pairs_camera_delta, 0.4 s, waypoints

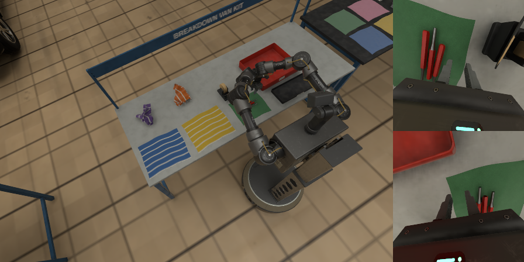R 453 -318 1635, 9 45 89, 48 76 -43, 30. L 341 -267 1621, 9 45 89, -47 -77 44, 30. Base. Camera 1407, -9 -45 -89

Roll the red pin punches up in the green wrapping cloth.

R: position x=+3 y=+15 z=+35 rotation rx=+0.0 ry=+0.3 rz=+0.5 | L: position x=+4 y=+17 z=+34 rotation rx=+0.5 ry=+0.0 rz=-0.6 | base forward=+0 left=+0 turn_left=+0.0
